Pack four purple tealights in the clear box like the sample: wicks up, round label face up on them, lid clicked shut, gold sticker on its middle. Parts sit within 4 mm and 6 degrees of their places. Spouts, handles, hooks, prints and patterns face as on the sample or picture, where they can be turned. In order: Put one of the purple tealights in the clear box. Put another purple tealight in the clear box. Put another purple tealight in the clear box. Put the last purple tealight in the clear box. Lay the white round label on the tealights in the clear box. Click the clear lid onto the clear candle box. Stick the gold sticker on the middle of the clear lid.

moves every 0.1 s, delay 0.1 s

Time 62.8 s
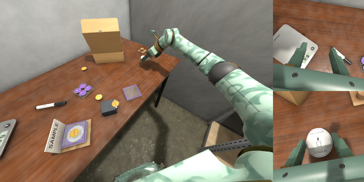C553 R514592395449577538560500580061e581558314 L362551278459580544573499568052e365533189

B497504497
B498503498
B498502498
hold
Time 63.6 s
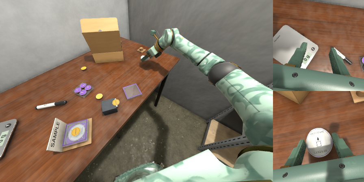C553 R514592395449577538560500580061e581558314 L362551278459580544573500568052e365532189

B497506496
B496507496
B496507495
B495508494
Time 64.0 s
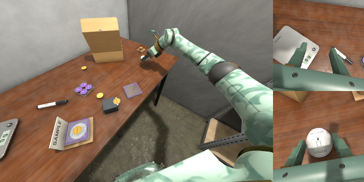C553 R514592395449577538560500580061e581558314 L362551278459580544573499568052e365532189

B495508494
B495509494
B495509494
B494509494
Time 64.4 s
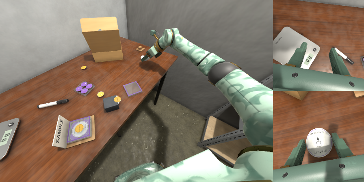C553 R514592395449577538560500580061e581558315 L362551278459580544573500568052e365532189

B495508495
B495508495
B496507495
B496506495
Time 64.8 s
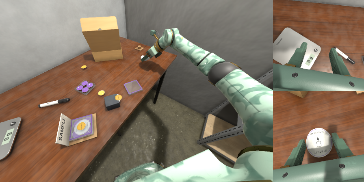C553 R514592395449577538560500580061e581558314 L362551278459580544573499568052e365532189

B497505497
B498504498
B499503498
hold
